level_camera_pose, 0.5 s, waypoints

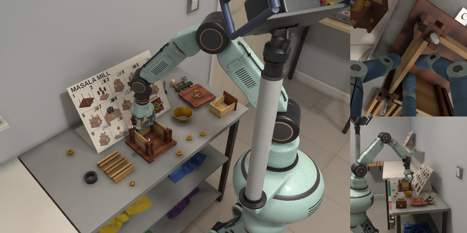R -122 966 973, -4 100 8, 70 8 -71, 20, tips 0 -20 147, 15 9 146, -15 9 146. Base. Camera 1049, 1 68 73, 100 -2 0
R470742493496600508570508429020t500500500i500500500m500500500 B500500500

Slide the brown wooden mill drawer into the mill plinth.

R471733493496600508561509421042t500490500i510505500m490505500
